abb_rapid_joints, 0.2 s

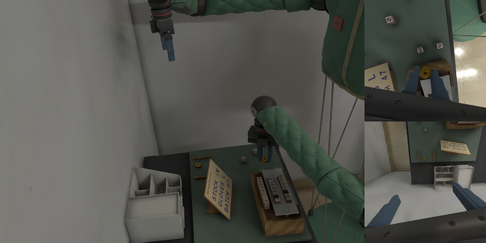R joints 85 38 -67 106 -89 110 -113, 745 -132 528, 0 0 -100, 0 100 0, 110. L joints 39 37 -71 130 50 -101 133, 478 58 125, 0 -1 -100, -79 61 0, 24. Torso joints 787. Camera 904 1076 961, -12 -85 -51, -97 21 -13
T_ROB_R: MoveAbsJ [84.7,38.0,-67.2,105.9,-89.2,109.8,-112.9], vmax, fine, tool0;
T_ROB_R: g_MoveTo 110.0;
T_ROB_L: MoveAbsJ [39.1,37.4,-71.1,129.7,49.6,-101.4,133.2], vmax, fine, tool0;
T_ROB_L: g_MoveTo 23.6;
Set_torso [786.7];

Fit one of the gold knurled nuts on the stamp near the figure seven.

T_ROB_R: MoveAbsJ [84.8,38.0,-67.2,105.8,-89.1,109.8,-112.9], vmax, fine, tool0;
T_ROB_L: MoveAbsJ [35.9,44.0,-65.4,132.0,51.1,-100.5,143.3], vmax, fine, tool0;
T_ROB_L: g_MoveTo 13.2;
Set_torso [785.7];
